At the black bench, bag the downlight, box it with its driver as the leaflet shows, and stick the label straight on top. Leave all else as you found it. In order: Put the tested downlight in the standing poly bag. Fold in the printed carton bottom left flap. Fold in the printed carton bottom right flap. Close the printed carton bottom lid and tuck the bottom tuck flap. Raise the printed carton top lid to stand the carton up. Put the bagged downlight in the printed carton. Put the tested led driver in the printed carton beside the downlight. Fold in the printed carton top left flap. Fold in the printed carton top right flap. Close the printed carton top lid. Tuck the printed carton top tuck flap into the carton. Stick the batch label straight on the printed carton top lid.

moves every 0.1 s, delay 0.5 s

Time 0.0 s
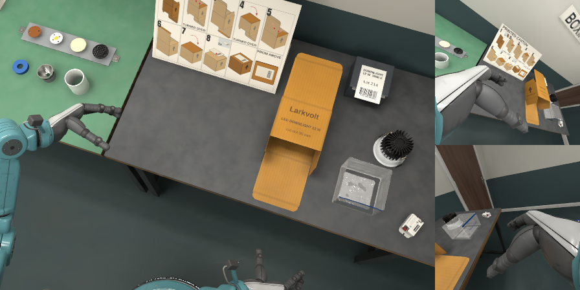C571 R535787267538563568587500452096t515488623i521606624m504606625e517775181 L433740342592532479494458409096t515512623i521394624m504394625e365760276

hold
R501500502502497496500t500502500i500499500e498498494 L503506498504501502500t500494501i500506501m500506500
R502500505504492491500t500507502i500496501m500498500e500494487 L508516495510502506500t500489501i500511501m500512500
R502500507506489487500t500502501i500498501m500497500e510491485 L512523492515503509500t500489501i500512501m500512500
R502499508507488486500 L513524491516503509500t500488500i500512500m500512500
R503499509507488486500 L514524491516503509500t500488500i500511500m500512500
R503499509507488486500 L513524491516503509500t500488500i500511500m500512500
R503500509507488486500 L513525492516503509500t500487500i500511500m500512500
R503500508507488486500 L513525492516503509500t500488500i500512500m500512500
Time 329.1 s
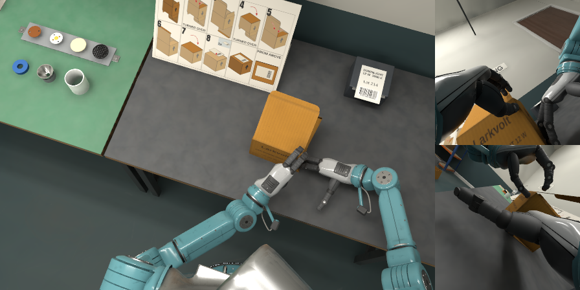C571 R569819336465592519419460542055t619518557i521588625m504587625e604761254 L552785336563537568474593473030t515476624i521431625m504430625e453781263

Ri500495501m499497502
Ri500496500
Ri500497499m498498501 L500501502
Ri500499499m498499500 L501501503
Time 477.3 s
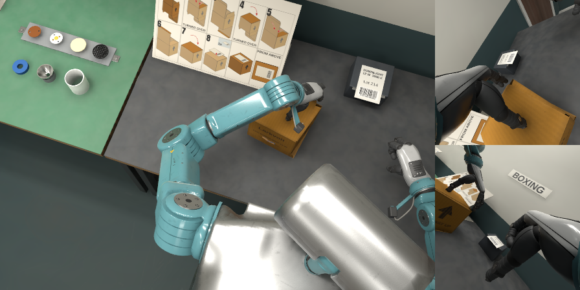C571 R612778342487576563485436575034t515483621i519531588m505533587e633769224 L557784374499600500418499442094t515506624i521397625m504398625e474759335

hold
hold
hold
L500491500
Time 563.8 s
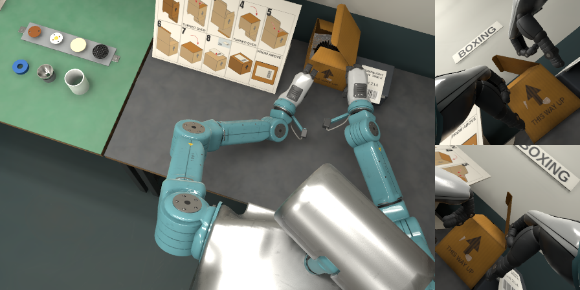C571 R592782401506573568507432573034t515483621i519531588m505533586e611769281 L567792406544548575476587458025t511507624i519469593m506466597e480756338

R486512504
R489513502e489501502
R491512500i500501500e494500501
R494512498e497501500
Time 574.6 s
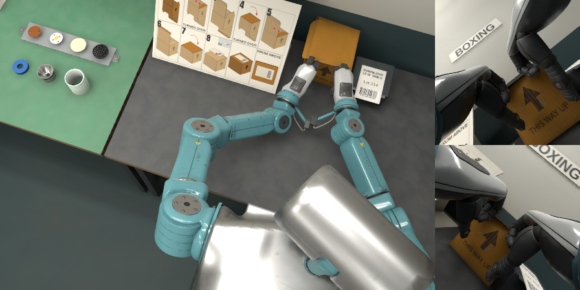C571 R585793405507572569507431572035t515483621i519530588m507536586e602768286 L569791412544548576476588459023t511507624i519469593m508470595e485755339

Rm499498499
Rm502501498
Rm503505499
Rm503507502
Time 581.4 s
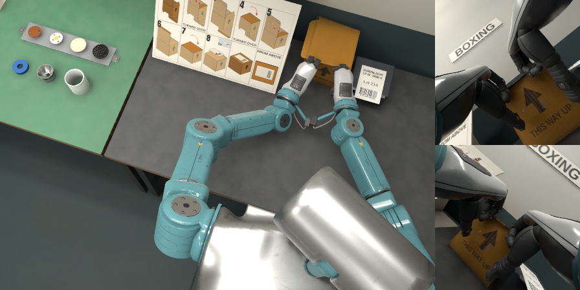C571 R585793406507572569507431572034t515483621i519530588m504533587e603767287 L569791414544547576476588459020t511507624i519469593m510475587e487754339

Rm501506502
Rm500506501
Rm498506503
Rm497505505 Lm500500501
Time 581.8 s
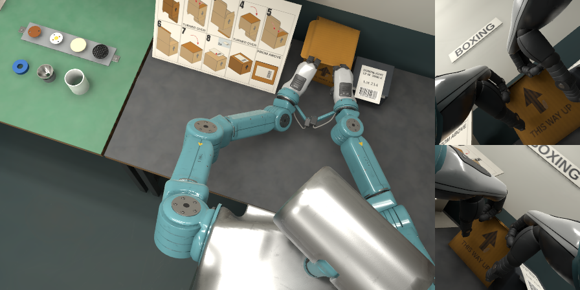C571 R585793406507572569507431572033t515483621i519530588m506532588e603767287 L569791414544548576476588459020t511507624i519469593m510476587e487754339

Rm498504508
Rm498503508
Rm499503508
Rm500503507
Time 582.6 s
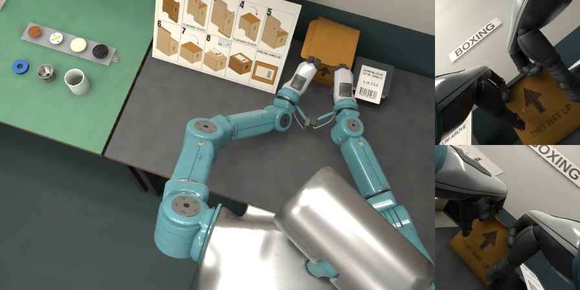C571 R585793406507572569507431572034t515483621i519530588m504534586e603767287 L569791414544548576476588459020t511507624i519469593m510476587e487754339

Rm501505503 Lm500499501
Rm500506501
Rm498506501
Rm497506501 Lm500500501
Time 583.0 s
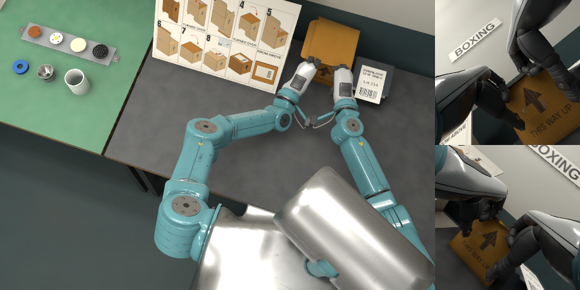C571 R585793406507572569507431572033t515483621i519530588m506532588e603767287 L569791414544548576476588459020t511507624i519469593m510476587e487754339

Rm497505504
Rm498504508
Rm499503508
Rm501502508
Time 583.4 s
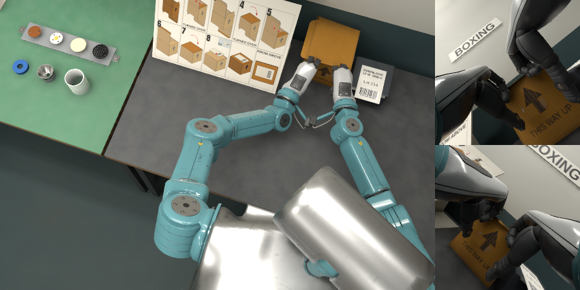C571 R585793406507572569507431572034t515483621i519530588m507534585e603766288 L569791414544548576476588459020t511507624i519469593m510476586e487754339

Rm502502507
hold
Rm502502507
Rm502503507 Lm500500501
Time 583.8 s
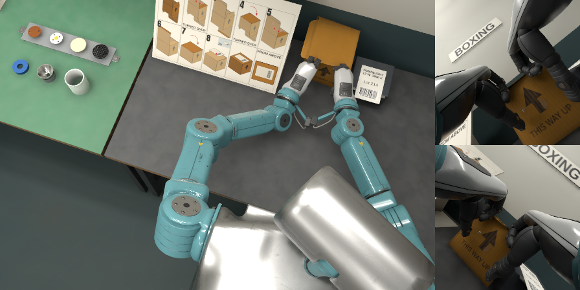C571 R585793406507572569507431572034t515483621i519530588m504534585e603767287 L569791414544548576476588459020t511507624i519469593m510476586e487754339

Rm501503506
Rm500504504
Rm498505502
Rm497506501
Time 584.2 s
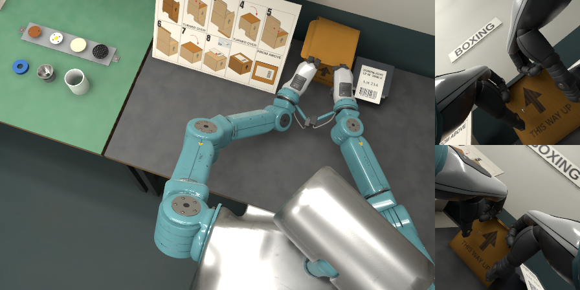C571 R585793406507572569507431572033t515483621i519530588m506533587e603767287 L569791414544548576476588459020t511507624i519469593m510476586e487754339

Rm497506501 Lm500499500
Rm498506503
Rm499505506
Rm500504509 Lm500500501
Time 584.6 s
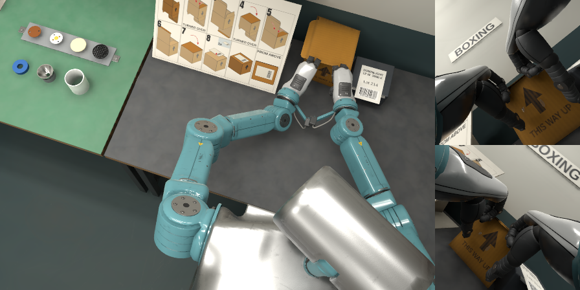C571 R584793406507572569507431572033t515483621i519530588m507532587e603766288 L570791414544548576476588459019t511507624i519469593m510477586e487754339

Rm501503508
Rm502502507
Rm502502507
R503505507m502502506 L502506506
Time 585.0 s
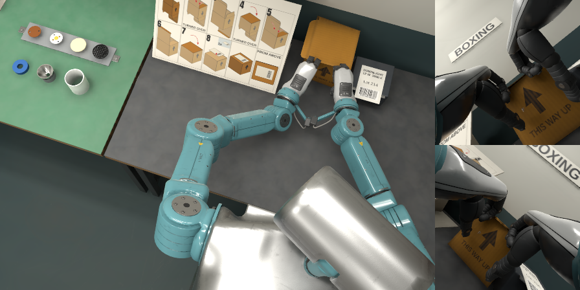C571 R585793406507572569507431572034t515483621i519530588m504535583e603766287 L570791414544548576476588459020t511507624i519469593m510476585e487754339

R504506507m502502507
R504507508m501502506 L502507507
Rm499503505 L502507508
Rm497505504 Lm500499501
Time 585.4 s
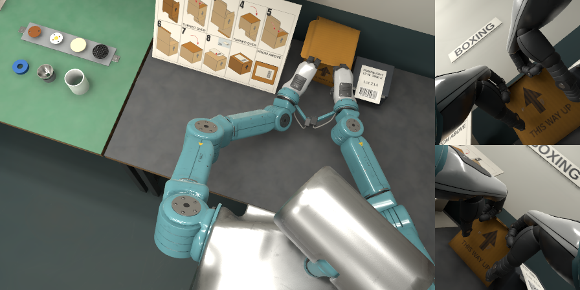C571 R585793406507572569507431572034t515483621i519530588m506533586e603767287 L570791414544548576476588459020t511507624i519469593m510476586e488754339

Rm497506503
Rm498507502
Rm498507503
hold
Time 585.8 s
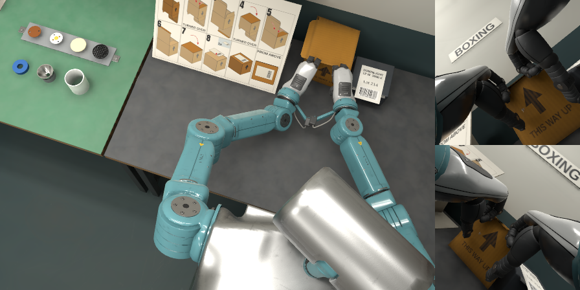C571 R584793406507572569506430571033t515483621i519530588m508531588e602766288 L570791415544547576476588459019t511507624i519469593m510477584e489754339

Rm500505508 Lm500499502
Rm502504509
hold
Rm502504509
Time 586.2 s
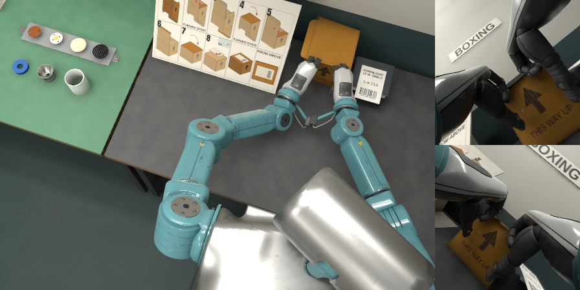C571 R585793406507572569507430571034t515483621i519530588m504534583e602766288 L570791415544547576476588459019t511507624i519469593m510477583e489754339

Rm502504509
Lm500500501
Rm500504508
Rm498504507
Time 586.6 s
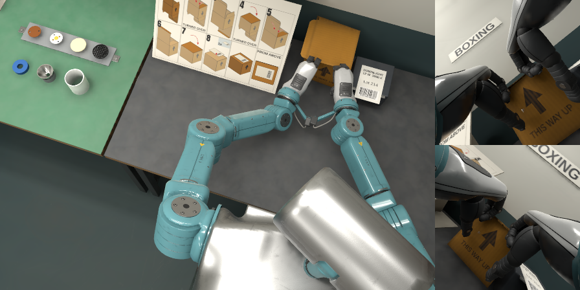C571 R585793406507572569507430571034t515483621i519530588m505534585e602766288 L570791415544547576476588459019t511507624i519469593m511477583e489754339

hold
R505507508m497504505 L502508507
Rm498505504 L502508508
R504508509m498505503 L502508509
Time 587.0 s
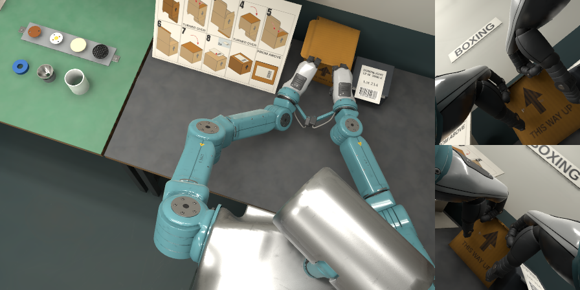C571 R584793406507572569507430571033t515483621i519530588m508533587e602766288 L570791415544547576476588459019t511507624i519469593m511478582e489754339

Rm500506503e503494507 L502509509i499499501
R503508509 Li499499502m500499502
Rm502505506 Li499498503
Rm502505509 Lm500499501
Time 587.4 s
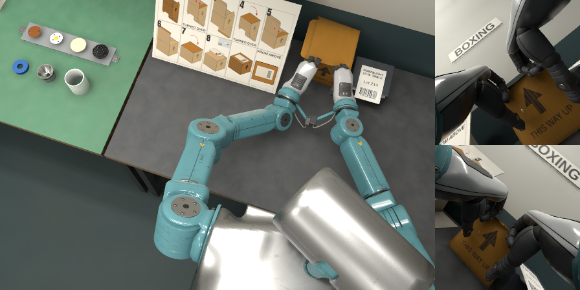C571 R585793406507572569507430571033t515483621i519530588m505532587e602766288 L570791415544547576476588459019t511507624i519469592m511478582e489754339

Rm502505510 Li501497503
hold
Rm500506510 Li502496503
Rm499506510
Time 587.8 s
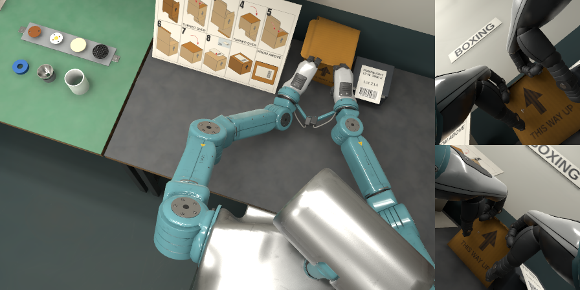C571 R585793406507572569507430571034t515483621i519530588m505533584e603766288 L570791415544547576476588460018t511507624i519470592m511478581e489754339

Rm498506510 L502508509i501497502
Rm497506509 Lm500500501
Rm498506507
Rm498506506
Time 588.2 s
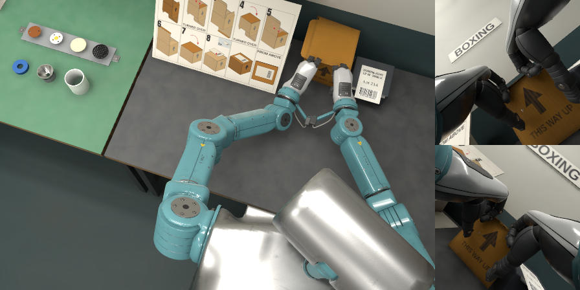C571 R585793406507572570507430571033t515483621i519530588m507533586e603766288 L570791415544547576476588460019t511507624i519469593m511478581e489754339

Rm499507504
Rm500507503 Li500499502
Lm500500501
Rm502505506
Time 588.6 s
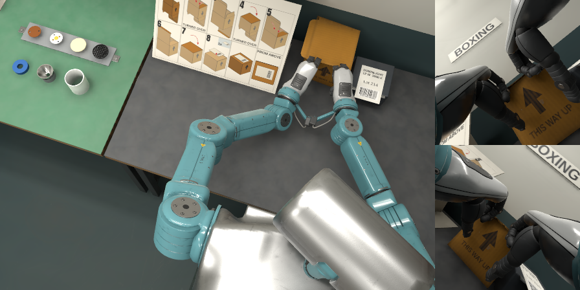C571 R585793406507571570507430571033t515483621i519530588m505532588e603766288 L570791415544547576476588460019t511507624i520469592m511478581e489754339

Rm502504509 Li500498502
hold
Rm501504509
Rm500504509 Li500499502m500500501
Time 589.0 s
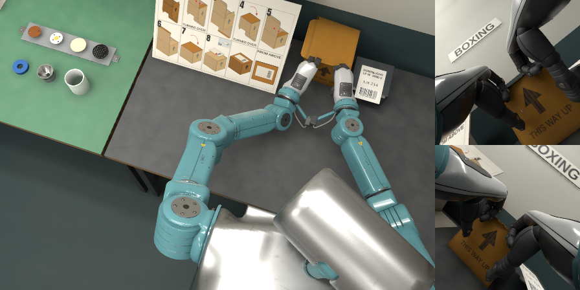C571 R585793406507571570507430571034t515483621i519530588m504534584e603766288 L570791415545547576476588460019t511507624i520469592m511478580e489754339

Rm499504508
Rm498504508
Rm497504507
Rm498505506
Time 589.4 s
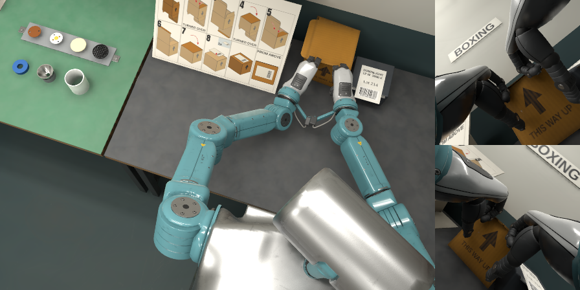C571 R585793406507572570507430571034t515483621i519530588m507533586e603766288 L570791415545547576476588460019t511507624i520469592m511478580e490754339

Rm498506504 Li500499501
Rm499507503
Rm501507503 Lm500500501
Rm502506505
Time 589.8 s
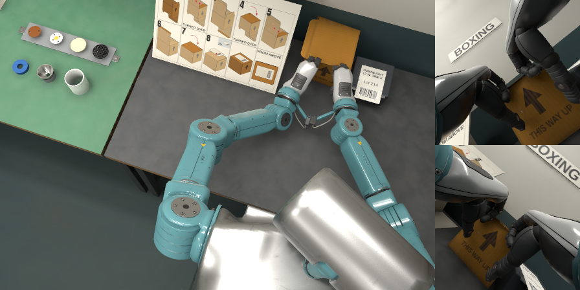C571 R585793406507571570507430571033t515483621i519530588m506532588e603766288 L570791415545547576476588459018t511507624i520469592m511478580e490754339

Rm502505508
Rm502505509
Rm501504509
Rm501504509
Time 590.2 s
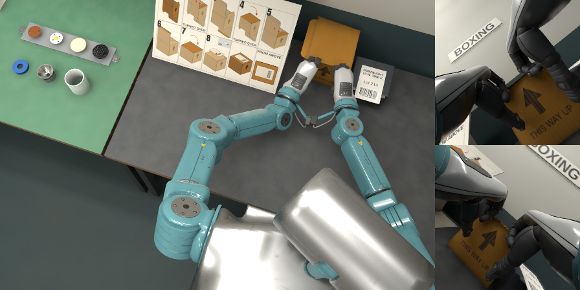C571 R585793406507572569507430571034t515483621i519530588m504534584e603766288 L570791415545547576476588459018t511507624i520470591m511479580e490754339

Rm499504509
Rm498504509
Lm500500501
Rm498504507
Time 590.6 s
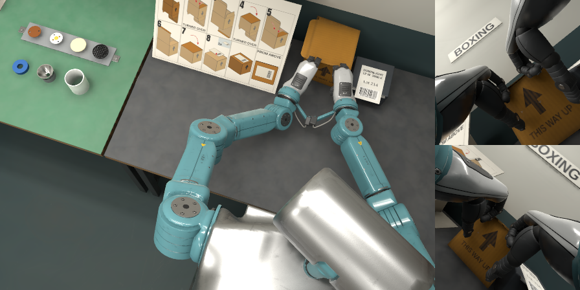C571 R585793406507572570507430571034t515483621i519530588m507534585e603766288 L570791415545547576476588459018t511507624i520470591m511479580e490754339

Rm498505506
Rm498505504
Rm499506503
Rm501506502 Lm500499500
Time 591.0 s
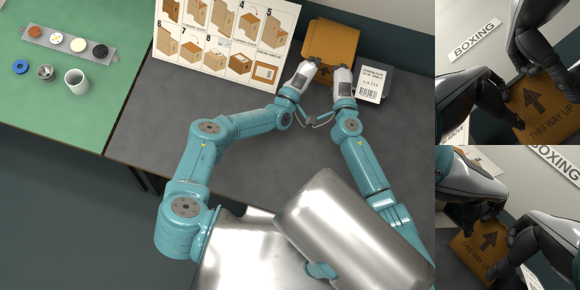C571 R585793406507572570507430571033t515483621i519530588m506532588e603766288 L570791415545547576476588459018t511507624i520470591m511479580e490754339

Rm502506504
Rm502506506
Rm502505510 Li500499501m500500501
hold
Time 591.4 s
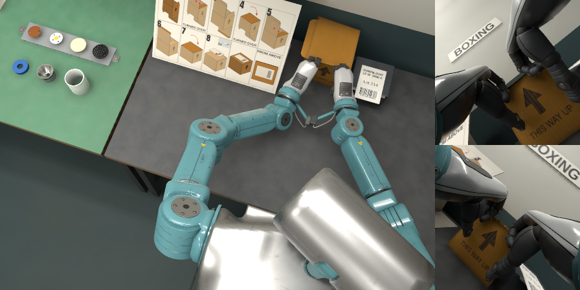C571 R585793406507572570507430571033t515483621i519530588m504533586e603766288 L570791415545547576476588459018t511507624i520470591m511479580e490754339

hold
Rm499504509
Rm497504509
hold
